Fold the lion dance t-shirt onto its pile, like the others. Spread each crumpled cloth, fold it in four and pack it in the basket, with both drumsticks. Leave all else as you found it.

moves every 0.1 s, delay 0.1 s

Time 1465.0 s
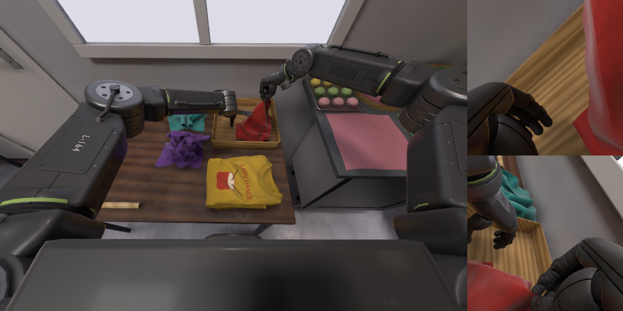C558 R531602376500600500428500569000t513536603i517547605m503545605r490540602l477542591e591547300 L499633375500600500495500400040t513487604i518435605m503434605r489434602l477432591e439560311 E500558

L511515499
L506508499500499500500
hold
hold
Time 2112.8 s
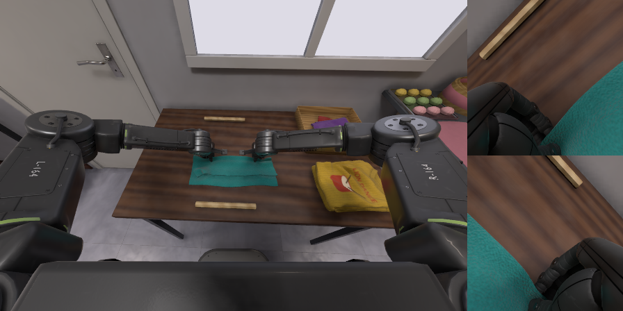C554 R523642345501599486500514599003t514533603i518548605m504548605r489543603l477544592e587564301 L476642346499599486499486401003t513467603i517452605m504452605r489457603l477456592e412562303 E500554

R499483493501501501500 L499483493
R499480490 L500480490r500501500
R500478488 L500478487i500511496
R500478485r500499500 L500478484
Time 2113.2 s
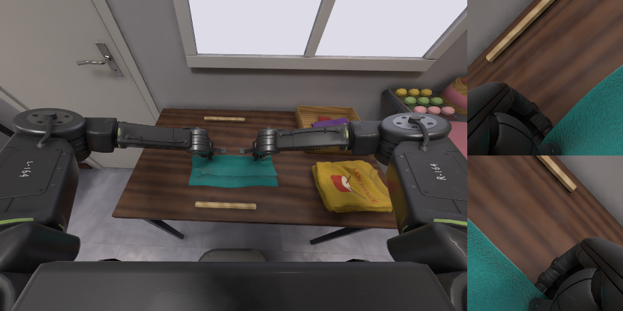C554 R523638344500599487501513599002t513533603i518548605m504548605r489543603l477544592e588563300 L475639344500599487499487401002t513467603i517452605m503453605r489457603l477457592e410560302 E500554

R500478482 L500478482t502486494
R500480479 L500480479r500501499
R500481478e507489497 L500481478e492488496
R500483478e507489497 L500483478
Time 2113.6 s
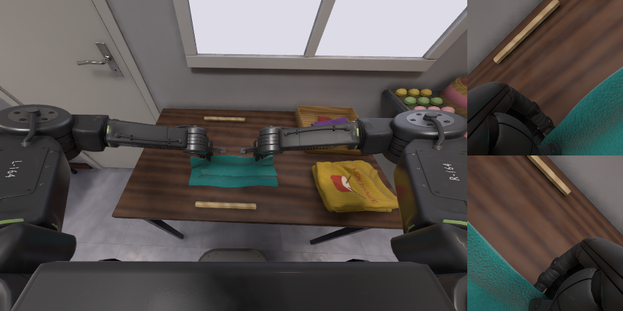C554 R523631338500599487501513599002t513533603i518548605m504548605r489542603l477544592e591560299 L475631338500599487499487401002t513468603i519452605m503453605r489458602l477457592e407557300 E500554

R500485479 L500485479
R500488480 L500488481
R500490482e503489499 L500490482
R500493487 L500493487
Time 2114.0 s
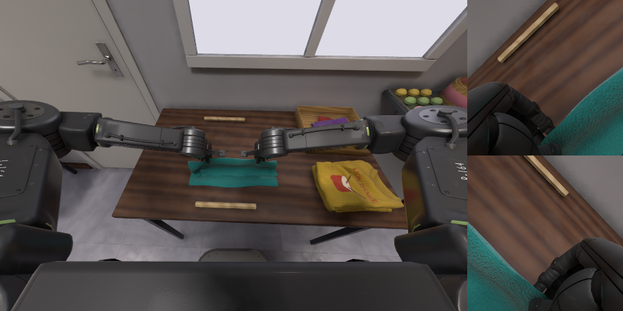C554 R523627332500599487501513599002t513533603i518548605m504548605r489542603l477544592e593557298 L475627332500599487499487401002t513468603i519452605m503453605r489458602l477457592e405554299 E500554

R500496492
L500498496
hold
hold
R500495497 L500495498e501495501
